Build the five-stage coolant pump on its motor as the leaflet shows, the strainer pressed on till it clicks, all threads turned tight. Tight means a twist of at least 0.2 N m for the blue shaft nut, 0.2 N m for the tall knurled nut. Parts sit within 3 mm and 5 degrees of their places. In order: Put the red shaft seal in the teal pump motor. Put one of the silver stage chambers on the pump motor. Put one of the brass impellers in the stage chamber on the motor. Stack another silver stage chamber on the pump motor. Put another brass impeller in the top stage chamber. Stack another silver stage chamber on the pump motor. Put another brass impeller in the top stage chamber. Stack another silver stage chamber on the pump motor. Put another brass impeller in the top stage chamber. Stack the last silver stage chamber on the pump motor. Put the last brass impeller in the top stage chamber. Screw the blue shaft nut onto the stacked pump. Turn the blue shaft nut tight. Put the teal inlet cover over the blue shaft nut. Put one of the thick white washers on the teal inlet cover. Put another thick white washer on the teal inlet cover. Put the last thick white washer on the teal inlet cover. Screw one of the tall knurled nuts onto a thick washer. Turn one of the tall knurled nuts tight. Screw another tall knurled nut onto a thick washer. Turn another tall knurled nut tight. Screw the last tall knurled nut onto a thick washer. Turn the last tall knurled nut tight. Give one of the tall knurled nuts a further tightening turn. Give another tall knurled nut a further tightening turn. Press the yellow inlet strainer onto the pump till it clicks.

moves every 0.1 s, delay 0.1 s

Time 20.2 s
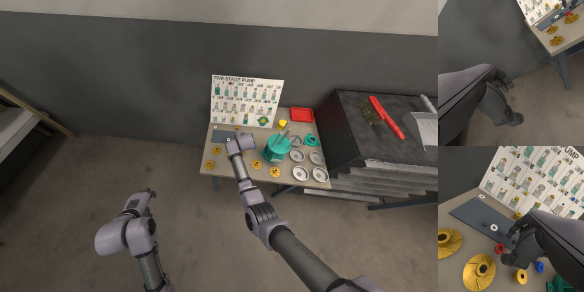C562 R525695356491600501509500600023t515521625i523573626m505544574r489540566l473538560e535641251 L428668263495600498513499401059t515490625i524416626m505416625r486415622l464416609e463656176

R503495503500481504500
R504495502500483503500
R503496502500485503500
R502497502499487503500
R502498502499490502500
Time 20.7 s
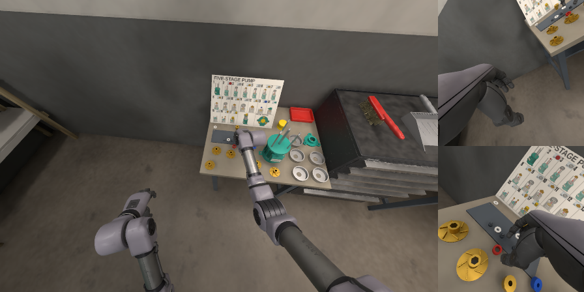C562 R526693357485599496475500597023t515521625i523573626m505544574r489540566l473538560e544640256 L428668263495600498513499401059t515490625i524416626m505416625r486415622l464416609e463656176

R501498501499493502500
R501499500499495501500
R501500500
hold
hold
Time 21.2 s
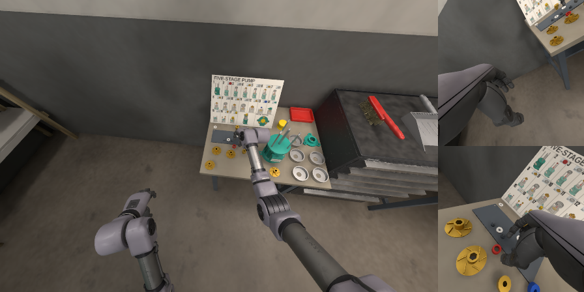C562 R527692358484599494468501595023t515521625i523573626m505544574r489540566l473538560e546639258 L428668263495600498513499401059t515490625i524416626m505416625r486415622l464416609e463656176

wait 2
R499500499
R498500498 B501498501
R497500496 B503495501
R496500496 B504493501
R495500495 B505491502
R493500492500501501500 B506489503
